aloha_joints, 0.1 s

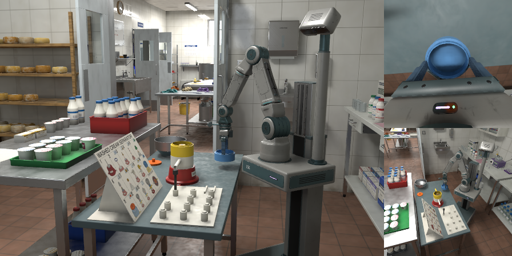R joints 92 19 19 137 -15 26 -22, 151 -324 101, 0 0 -100, -63 -78 0, 104. Torso joints 467. Base. Camera 1249 1442 609, -44 -88 -18, -89 45 0
[1.599, 0.336, 0.337, 2.386, -0.254, 0.452, -0.375, 0.94, 0.467, 0.000, 0.000, 0.000]

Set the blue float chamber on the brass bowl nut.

[1.573, 0.222, 0.408, 2.352, -0.155, 0.596, -0.371, 0.89, 0.467, 0.000, 0.000, 0.000]
